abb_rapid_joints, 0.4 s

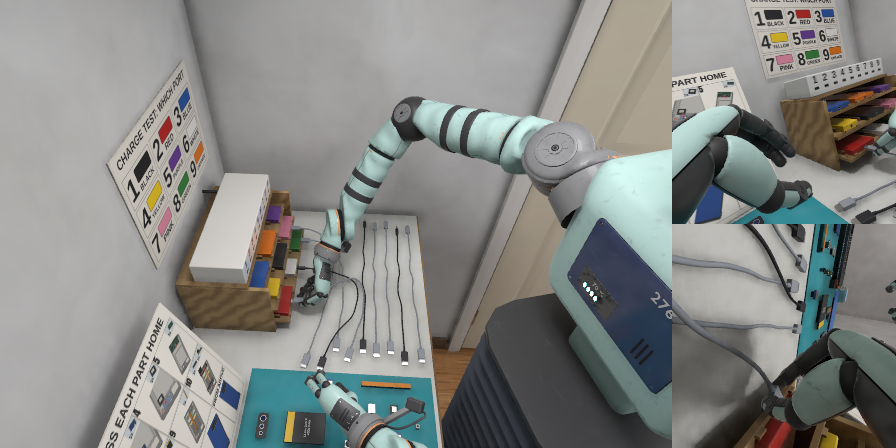R joints 54 72 -101 84 30 24 -32, 470 -356 38, 70 -3 -71, -4 100 -8, 1, tips 13 29 104, 13 49 105, 5 37 54. L joints 44 28 -66 91 12 -13 80, 450 -99 142, 3 -72 -69, -78 42 -47, 26, tips 13 -20 104, 18 -58 105, 4 -58 105. Torso joints 325. Base. Camera 505 225 875, -14 -69 -71, -98 19 0
T_ROB_R: MoveAbsJ [53.6,71.7,-101.4,83.8,29.6,24.4,-32.4], vmax, fine, tool0;
T_ROB_R: g_MoveTo 1.4;
T_ROB_R: Set_thumb [12.7,28.8,103.8];
T_ROB_R: Set_index [13.3,48.6,105.3];
T_ROB_R: Set_middle [5.5,37.2,54.3];
T_ROB_L: MoveAbsJ [44.0,27.7,-66.4,91.2,11.8,-13.3,79.6], vmax, fine, tool0;
T_ROB_L: g_MoveTo 25.6;
T_ROB_L: Set_thumb [12.9,-20.2,104.2];
T_ROB_L: Set_index [17.6,-58.5,105.2];
T_ROB_L: Set_middle [3.6,-58.2,104.7];
Set_torso [324.7];
Set_base [0.0,0.0,0.0];

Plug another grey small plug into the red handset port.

T_ROB_R: MoveAbsJ [57.8,71.6,-105.4,85.2,34.4,21.6,-20.4], vmax, fine, tool0;
T_ROB_R: g_MoveTo 0.0;
T_ROB_R: Set_thumb [13.9,38.4,100.7];
T_ROB_R: Set_index [14.7,39.2,101.6];
T_ROB_R: Set_middle [5.4,37.6,53.2];
T_ROB_L: g_MoveTo 26.1;
T_ROB_L: Set_thumb [13.1,-19.8,104.2];
T_ROB_L: Set_index [17.6,-58.7,105.3];
T_ROB_L: Set_middle [3.6,-58.4,104.8];
Set_base [0.0,-0.1,0.0];
